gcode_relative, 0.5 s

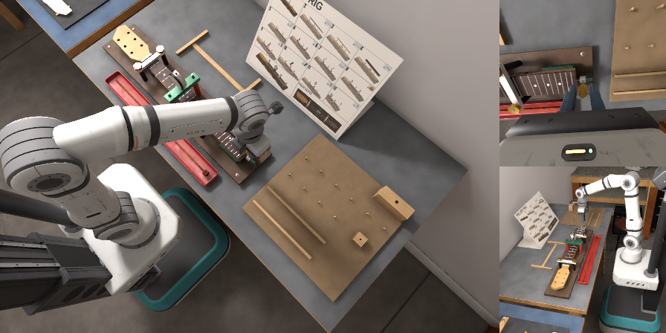R 448 -137 103, -3 0 -100, 0 -100 0, 24. Camera 251 -362 891, 20 23 -95, 72 -70 -2

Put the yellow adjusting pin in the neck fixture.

G91 G1 X0.1 Y0.0 Z69.1 A0.1 B-0.9 C0.0 S50.4
